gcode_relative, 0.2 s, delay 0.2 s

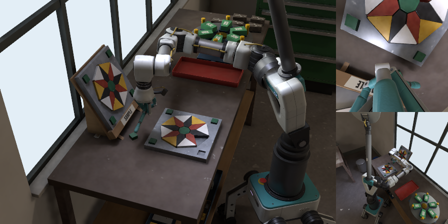R 660 -77 831, 4 3 -100, 58 81 4, 96, tips 0 77 160, -38 -32 85, 32 -18 52. Base. Camera 854 1289 1974, -17 -77 -61, -98 22 -1

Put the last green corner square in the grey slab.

G91 G1 X0.6 Y6.6 Z8.3 A-0.6 B1.0 C6.1 S81.0
M100 (thumb) 0.0 3.4 -2.1
